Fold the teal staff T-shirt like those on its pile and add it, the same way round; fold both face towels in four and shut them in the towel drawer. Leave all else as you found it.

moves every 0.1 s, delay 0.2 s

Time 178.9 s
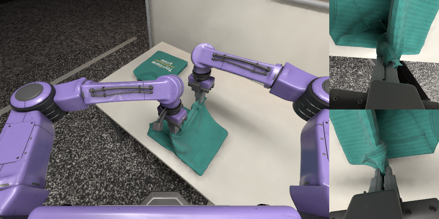C554 R540629356514598488425518563008e593564303 L510630318514598489575482437006e421573308 E500554

R481530515 L481531515498500497500
R482531515498500497500 L482531515498500497500
R482532515e464523508 L482531514498500497500e487522492
R483533514498500497500e462525507 L483532514498500497500e490522492
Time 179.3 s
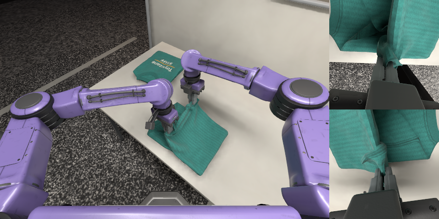C554 R534639361516598486425522563008e583569307 L504640323516598486575479437006e416580306 E500554

R483535513498500497500 L483534514498500497500e489523491
R484536513498500497500 L484535513498500497500e492521492
R484536513 L485535513498500498500e494520492
R485535513499500498500 L486534512498500498500e496519493
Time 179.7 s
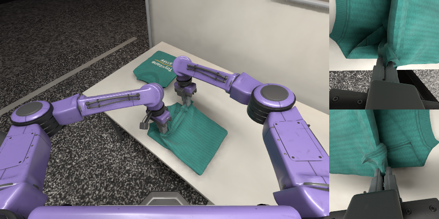C554 R529649365519597483426526562008e571576310 L499650327519597484574475438006e412587304 E500554

R486534512499499498500 L487533511498500498500e497518493
R489528509499499498500 L489527508
L493518505
L496508502500500499500
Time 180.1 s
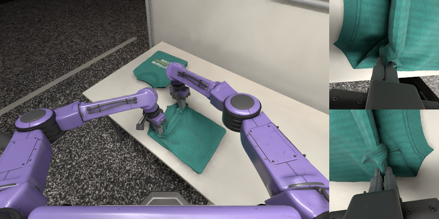C554 R524661369522596481427529562008e550587308 L494661331522596481573471438006e410594301 E500554

hold
hold
hold
hold
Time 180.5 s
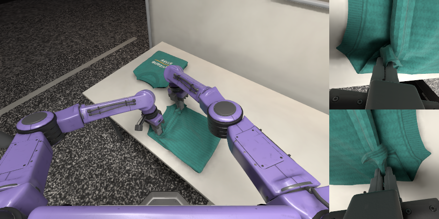C554 R523663370522596481427529561008e544589306 L493663332523596481573471438006e410595300 E500554

hold
hold
hold
hold
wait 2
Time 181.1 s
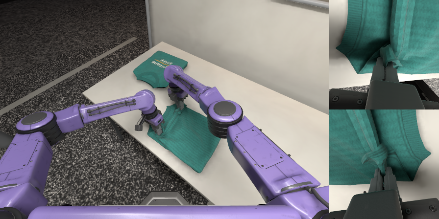C554 R523663370522596481427529561008e544589306 L493663332523596481573471438006e410595300 E500554

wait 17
R499501500501500501505 L500501501501500501503
R499503501502500502510 L499502501502500502511
R498503502503500504500 L498503502502500503500
R497503503504500505508 L497503503503500504509
R496502504504500505500 L495503504503500504500
R494502504504500505500 L494503505503500504500
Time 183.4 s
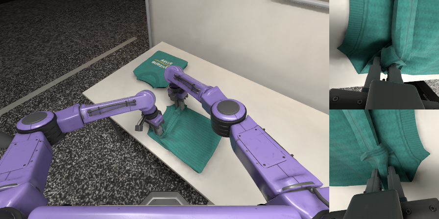C554 R523664370521596483426527562018e547589307 L493664332521596483573473438017e410595301 E500554

R493502505504500505500 L493502506504500504500
R492502507505500506503 L492502507504500505500
R490503508505500506500 L490502509505500506500
R489502509505500506500 L489502510505500506504
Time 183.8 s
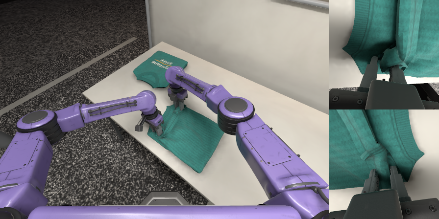C554 R521664372516598487425521563026e552588308 L491665333517597486575478437026e410594301 E500554

R488502510505500506500 L487501510505500506500
R487501511505500506500 L486501511505500506500e499498500
R486501511506500506500 L486500511504500505500
R486500512506500506500 L486500512504500505500
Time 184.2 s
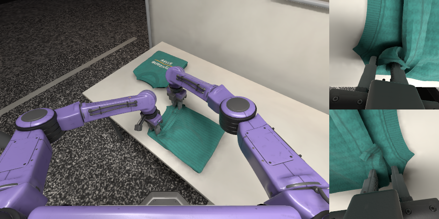C554 R518665374509599492424513564029e553587308 L488665336511599491576486436030e410592302 E500554

R486500512505500506500 L485500512504500505500
R487499512505500506500 L485499512504500505500
R488499510505500506500 L487499511504500505500
R490497508505500506508 L490498509504500505507
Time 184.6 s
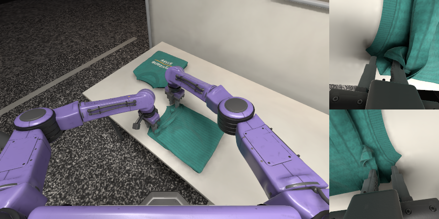C554 R514665378503600498423504564029e551588308 L484666340506600495576493436030e410592302 E500554

R494494505 L494494505
R498489502502500503507 L498489502502500502513
R500481500 L499481501e497492501
R501474499500500500506 L500474500500500500507e496490501
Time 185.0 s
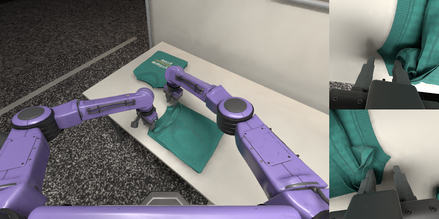C554 R511665380497600502423496564037e552588308 L480665343501600499576499436037e410590302 E500554

R501466499 L500466501500500500500e495486501
R502463498500500500500 L500462500e497484502
R502470499 L501470500e497486501
hold
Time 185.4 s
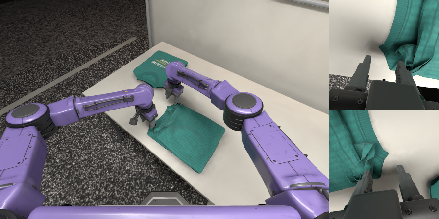C554 R511658380496600503423495564050e556583309 L480658343500600500576500436050e409587302 E500554

hold
R500498500
hold
hold
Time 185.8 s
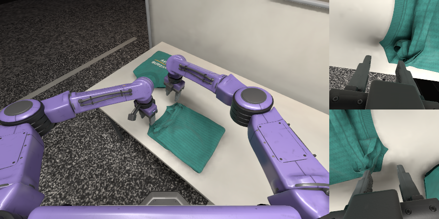C554 R511651380496600503424495564050e559579310 L480651343500600500576500436050e408584303 E500554

hold
hold
hold
L501500500
hold
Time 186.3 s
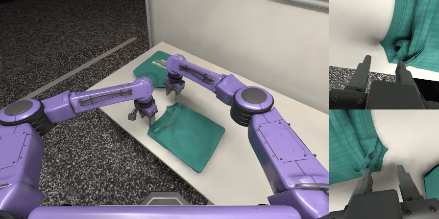C554 R511651380496600503424495564050e560579310 L480651343500600500576500436050e408583302 E500554

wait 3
R517500486500500499507e532496500 L518500485500500500506
R534501471500500499513e561494497 L536501471500499500512
R549502459499499499500 L552502459
R554503454499499500506 L557503457500499500507
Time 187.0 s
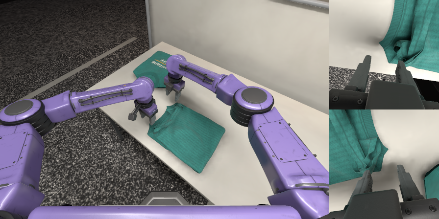C554 R512651380496600503423495564057e561579310 L481651343500600500577500436056e409583303 E500554

R552504455 L554504458e537501512
R547505458498499499506 L549506460500499500506e537503510
R542507461 L544507464e536505508
R539508465498499499507 L541508467500499500506e534506506
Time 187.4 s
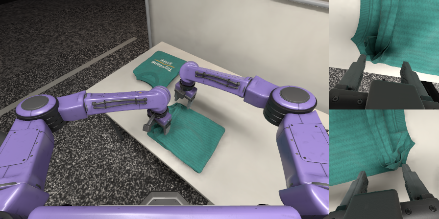C554 R528651366497600503423496564075e589575305 L499651329500600500577500436075e420583307 E500554

R535509469498499499500 L537508471e531506504
R531510472498499499506 L533509474500500500507e528508502
R525511477 L527510478e524507501
R520512481499499498506 L521511482500499499506
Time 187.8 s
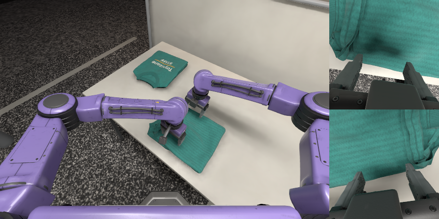C554 R539653356498600502422497563082e599574300 L511653320500600500578500437081e429584309 E500554

R515512487 L516512487
R511513491499499498500 L511513491
R507515495 L506515495
R503517497 L503517497
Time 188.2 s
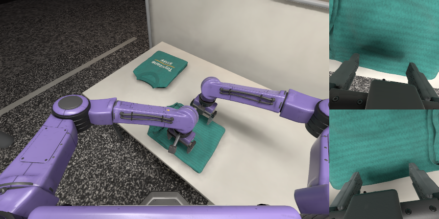C554 R546657350499600501422499562094e606575296 L518657314500600500578500438094e436587309 E500554

R500520499 L501521499
R499522500 L500522500e503513497
R500518500 L500517500e502512497
L500510500e501508498
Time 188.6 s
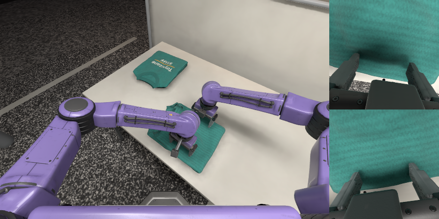C554 R548662349500600500421500562094e606577296 L520662312500600500578500438094e438589309 E500554

Le500504499
R500501499
hold
hold
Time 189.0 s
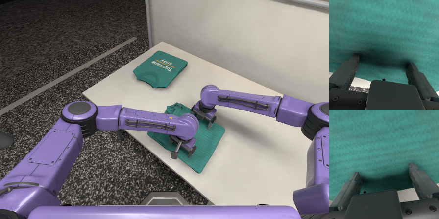C554 R548666349500600500421500562094e605579296 L520666312500600500578500438094e438592308 E500554

hold
R500503500 L500504500
R500506500 L500506500
R500507500 L500507500
hold
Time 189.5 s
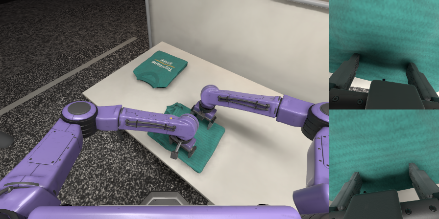C554 R548667349500600500421500562094e605579296 L520667312500600500578500438094e438592308 E500554

hold
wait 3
R500501499499501500500
R503501496499505500500e505502496 L498501501500504500500
R507501493500509500500 L496501503500509500500
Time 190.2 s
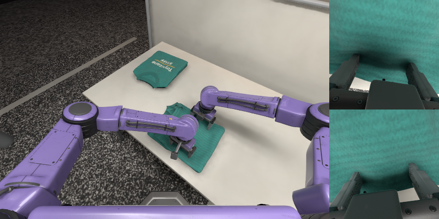C554 R548668349500600500421500562094e605579297 L520668313500600500578500438094e438593308 E500554

R510501490500512501500 L494501504500513500500
R512501488500514500500 L494501505500514500500
R512501488500515500500 L494502505500515501500e495504498
R511502487500515500500 L495502505500515501500
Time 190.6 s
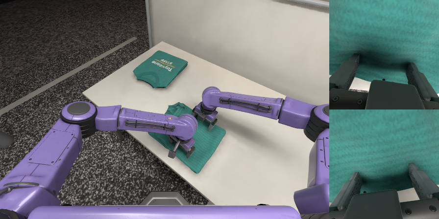C554 R550667346500600500428500570094e608579295 L519667313500600500571500430094e437592308 E500554

R511502487499515500500 L495502505500515500500
R511502486499515500500 L495502506500515500500
R511501486499516500500e512499489 L495502506500515500500
R510501486500516500500e512502488 L496502507500515500500
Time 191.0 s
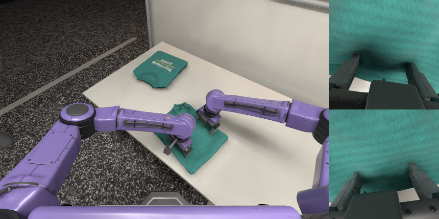C554 R553668343500600500439500579094e610578293 L517668315500600500561500421094e436593307 E500554

R509501486500515500500e512501488 L496502507500515500500
R509502485500515500500 L497501507500516500500
R508502484500515500500 L497502507500516501500
R508501485499515500500 L497501507500515501500e499504499
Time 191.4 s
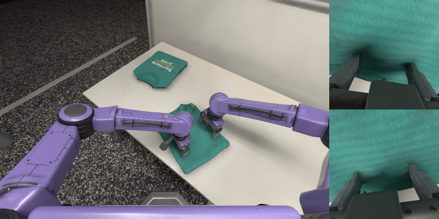C554 R556668339500600500452500588094e614578289 L516668317501600500548500412094e435594307 E500554

R506501489499511500500 L498502506500511500500
hold
hold
hold
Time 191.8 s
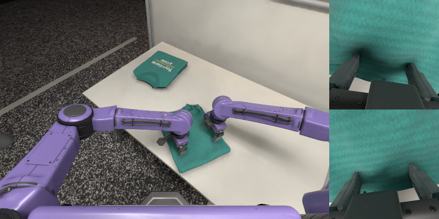C554 R558668335500600500465500594094e617577286 L515668318500600500535500406094e434594307 E500554

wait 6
R500502499500501500500 L500501501500501501500
R502502495500505500500 L500501503500504501500
R504502491500509500500 L500502505500509501500
R506501487500513500500 L500502507500512500500
